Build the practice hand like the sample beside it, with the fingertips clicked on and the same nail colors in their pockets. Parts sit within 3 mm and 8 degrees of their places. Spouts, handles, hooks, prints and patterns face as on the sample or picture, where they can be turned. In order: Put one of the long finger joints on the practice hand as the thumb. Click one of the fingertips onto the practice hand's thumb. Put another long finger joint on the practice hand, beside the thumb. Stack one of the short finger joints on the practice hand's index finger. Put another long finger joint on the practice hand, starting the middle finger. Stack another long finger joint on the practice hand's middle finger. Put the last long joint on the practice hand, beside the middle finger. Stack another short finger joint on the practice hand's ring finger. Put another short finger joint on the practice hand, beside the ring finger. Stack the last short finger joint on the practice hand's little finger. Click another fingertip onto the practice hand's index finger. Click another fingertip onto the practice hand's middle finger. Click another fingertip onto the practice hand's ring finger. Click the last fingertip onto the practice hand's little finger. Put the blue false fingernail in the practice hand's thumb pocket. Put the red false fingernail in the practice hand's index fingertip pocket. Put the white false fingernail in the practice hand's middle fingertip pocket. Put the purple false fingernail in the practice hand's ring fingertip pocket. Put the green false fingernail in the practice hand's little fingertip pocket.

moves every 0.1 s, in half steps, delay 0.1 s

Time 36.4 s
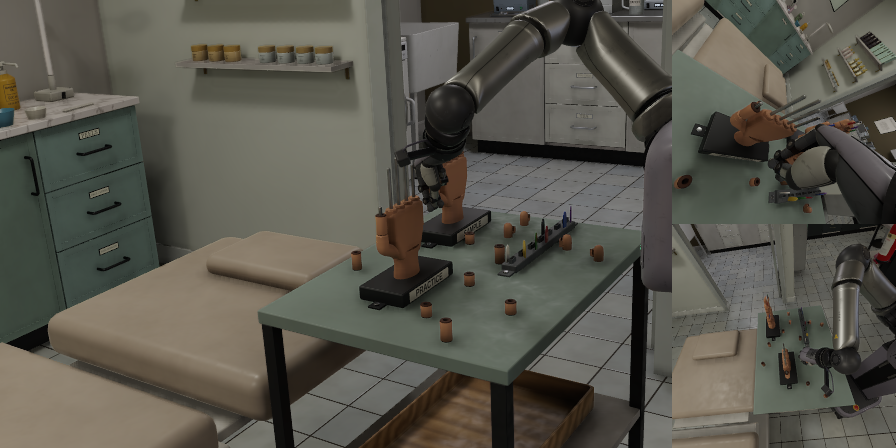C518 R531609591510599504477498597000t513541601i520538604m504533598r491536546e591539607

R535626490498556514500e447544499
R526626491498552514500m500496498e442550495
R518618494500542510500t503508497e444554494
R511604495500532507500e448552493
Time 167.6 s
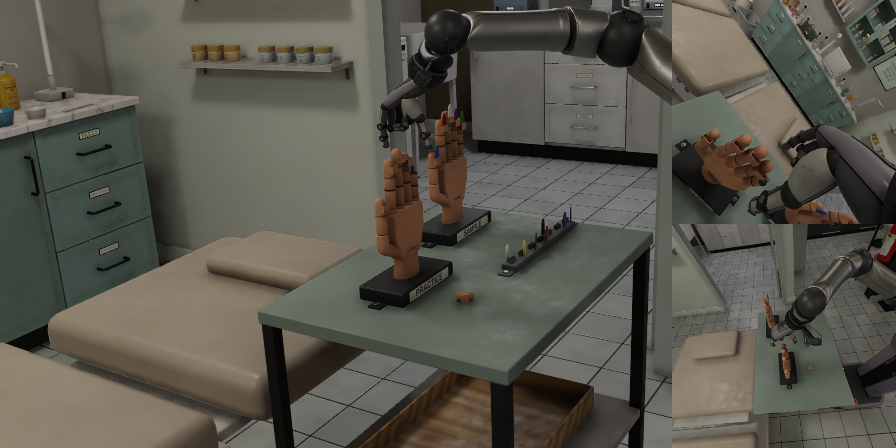C518 R522584613508600502419505558044t513500605i512576605m505537563r492534555e612550611

R533454457519446492500t500512500i500494500
R547496439523432491500t500506500i500495500
R554544431530420493500t500504500i500496500e556514541
R555578433532410497500t500503500e561534550
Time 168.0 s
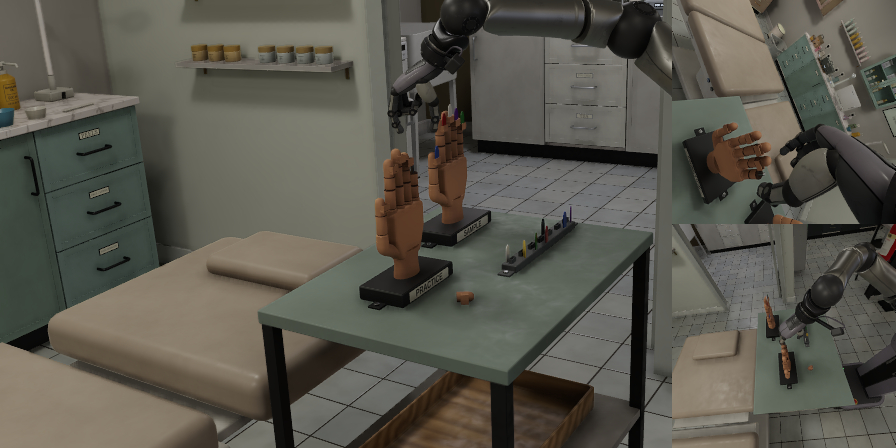C518 R527579606509598516405504529028t513512605i513567605m505537563r492534555e616547612

R550596442536404501500e559548554
R544604451535400507500i500497500e558556550
R540606456533400511500t501510498i501488498m500500498r500500499e556562546
R536610462532400517500t500503500i500496500m500500499r500499500e559570544
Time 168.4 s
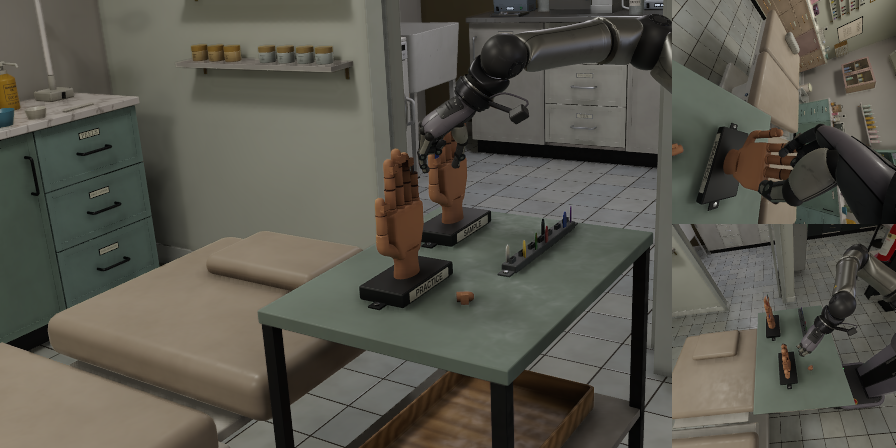C518 R535595598492592538404502474023t513514605i513563605m505537563r492534555e626553621

R534614468530400521500t500499500i500502500m500499500r500500501e559580541
R530618473526398526500t499496501m500500501r500500501
R525616480521404526500
R519608486516416526500t500499500
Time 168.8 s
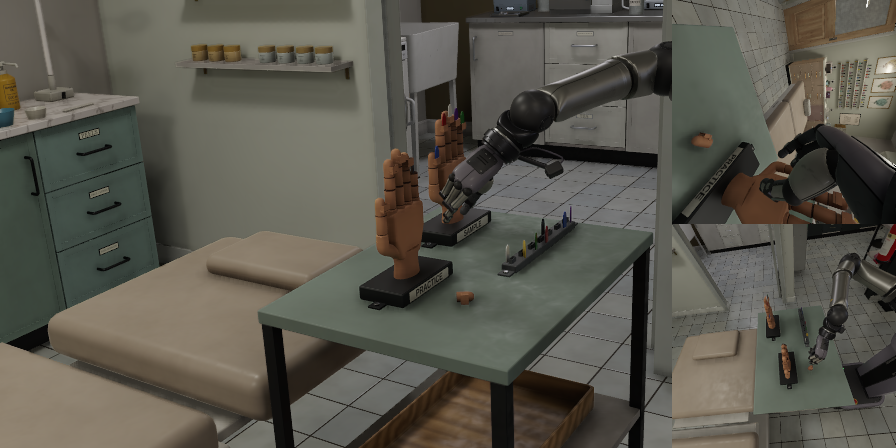C518 R539612593462583539430501429020t513516604i513562605m505536562r492534556e636566628

R515598489510428525500i500501500
R510586493508442521500
R505572496506454518500
R503546498504472512500
